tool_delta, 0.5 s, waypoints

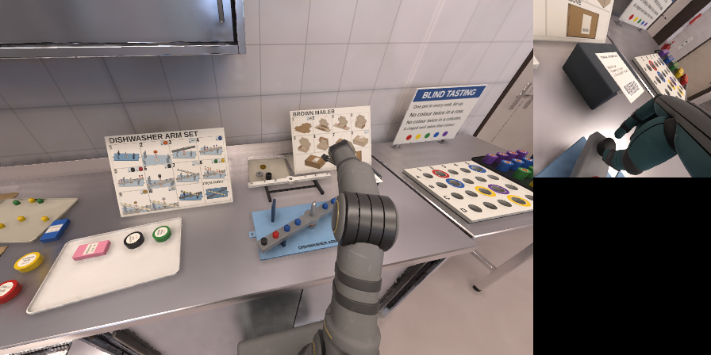R 321 483 567, 1 100 0, 92 -1 39, 9, tips 13 24 104, 13 55 105, 5 37 62. Base. Camera 565, 0 61 80, 100 0 0

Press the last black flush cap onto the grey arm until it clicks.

R499500509500500500491t500506500i501493500m500500500 B500500500
